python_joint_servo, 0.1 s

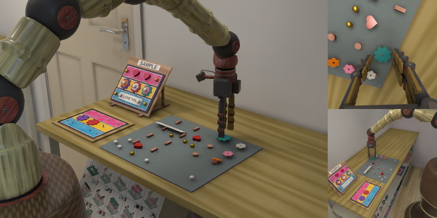R joints -25 47 21 60 0 51 65, 707 314 47, 0 1 -100, 65 76 1, 51. Torso joints 253. Base. Camera 83 -966 716, 29 87 -39, 95 -32 -3
arm.servo_j([-0.431, 0.826, 0.370, 1.047, 0.006, 0.884, 1.141])
arm.gripper.move(0.051)
torso.move(0.253)
base.move(0.000, 0.000, 0.000)

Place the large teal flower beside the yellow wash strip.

arm.servo_j([-0.432, 0.845, 0.373, 1.038, 0.006, 0.872, 1.142])
